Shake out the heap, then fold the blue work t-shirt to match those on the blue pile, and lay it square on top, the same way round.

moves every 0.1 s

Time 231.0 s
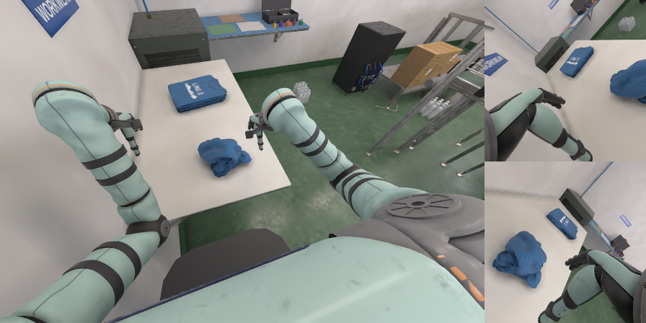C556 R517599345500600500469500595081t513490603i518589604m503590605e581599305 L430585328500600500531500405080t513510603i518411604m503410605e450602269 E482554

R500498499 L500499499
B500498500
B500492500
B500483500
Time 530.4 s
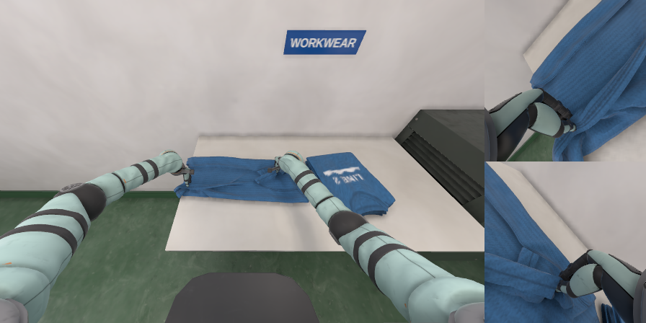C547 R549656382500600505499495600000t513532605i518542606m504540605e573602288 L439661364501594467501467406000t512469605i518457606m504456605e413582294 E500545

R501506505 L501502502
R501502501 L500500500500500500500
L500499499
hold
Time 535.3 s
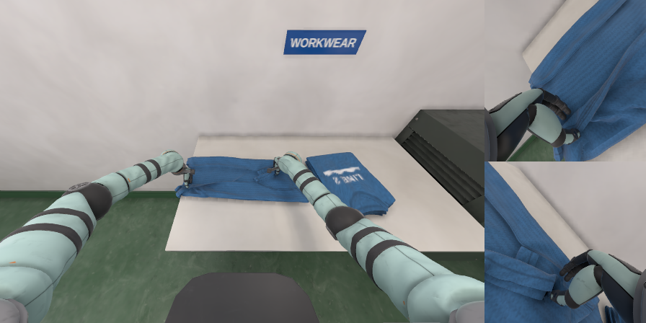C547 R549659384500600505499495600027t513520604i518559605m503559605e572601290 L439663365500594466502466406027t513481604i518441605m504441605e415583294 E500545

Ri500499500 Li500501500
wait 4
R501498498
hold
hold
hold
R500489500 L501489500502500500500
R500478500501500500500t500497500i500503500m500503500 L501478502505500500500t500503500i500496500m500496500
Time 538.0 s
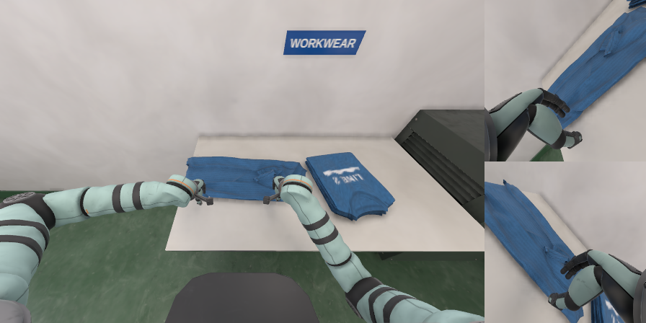C547 R538634333500600503499497600038t513514604i518565605m503565605e579622254 L467634328501600496501496400038t513486604i518435605m504435605e396578284 E500545

R486499461e499505480 L522498469502500500500
R486500462498500500500e503503483 L522498469502500500500
R489500469e497504483 L518498475
R492500477e494504486 L513499482
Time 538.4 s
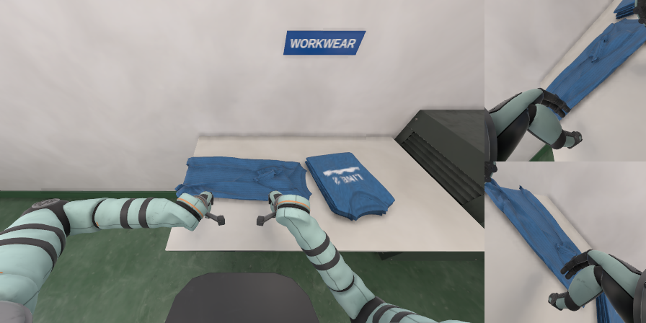C547 R532634317500600501499499600038t513514604i518565605m503565605e578624245 L476634316501600500501500400038t513486604i518435605m504435605e402585285 E500545

R495500488e496502493 L507499490
R498499496499500500500e497500499
L500499499
hold
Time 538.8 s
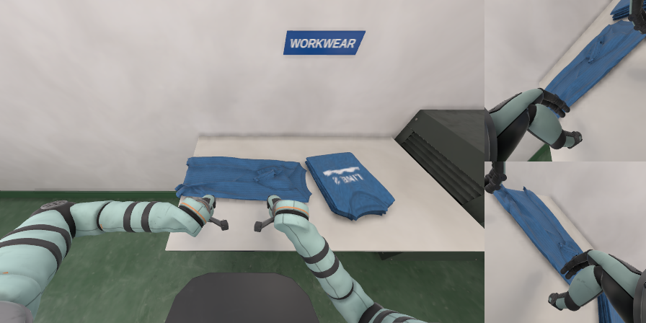C547 R531634314500600500499500600038t513514604i518565605m503565605e577625243 L478634314501600499501499400038t513486604i518435605m504435605e403586285 E500545

hold
L500499499501500500500
L501499499e501509494
Le503528479
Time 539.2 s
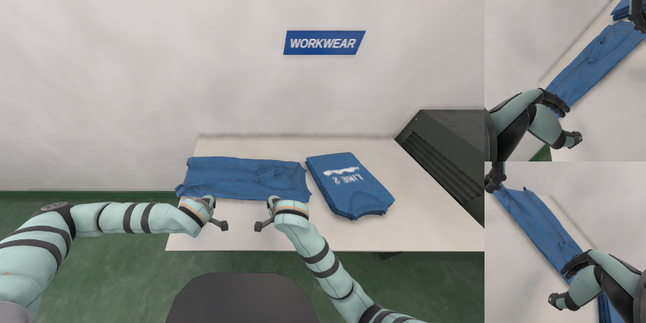C547 R531634314500600500499500600038t513514604i518565605m503565605e577625243 L478634314501600500501500400038t513486604i518435605m504435605e403588283 E500545

Le507542466
Le513545461
Le519544459
Le525541458
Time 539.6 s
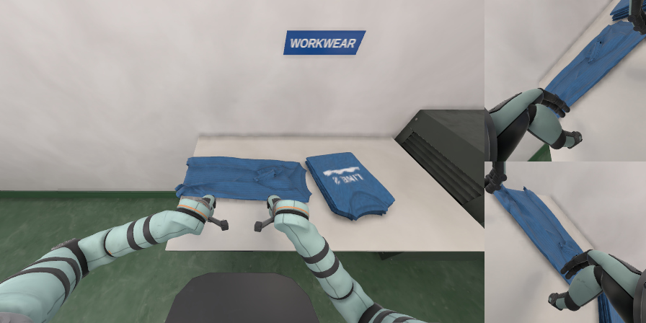C547 R531634314500600500498500600038t513514604i518565605m503565605e577625243 L478634314501600499501499400038t513486604i518435605m504435605e409606268 E500545

L500499499501500501500e530537458
Le535532459
Le528521470
hold
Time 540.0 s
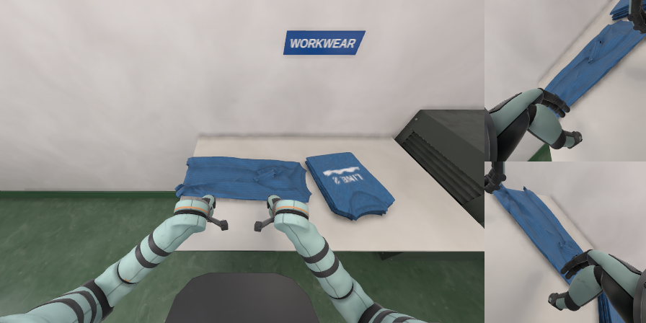C547 R531634314500600500499500600038t513514604i518565605m503565605e577625244 L478634314501600499501499400038t513486604i518435605m504435605e422620252 E500545

L500499499
hold
hold
hold
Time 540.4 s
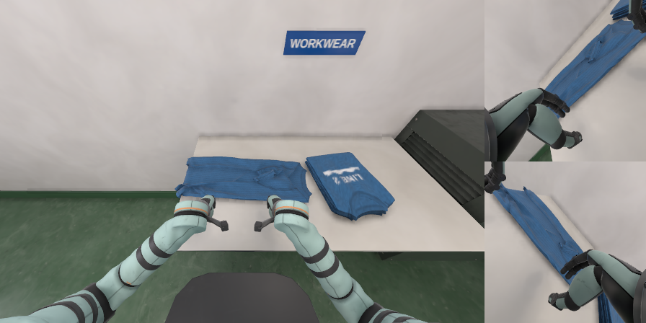C547 R531634314500600500499500600038t513514604i518565605m503565605e577625244 L478634314500600500501500400038t513486604i518435605m504435605e422620251 E500545

B500506500
B500517500
B500530500
B500540500
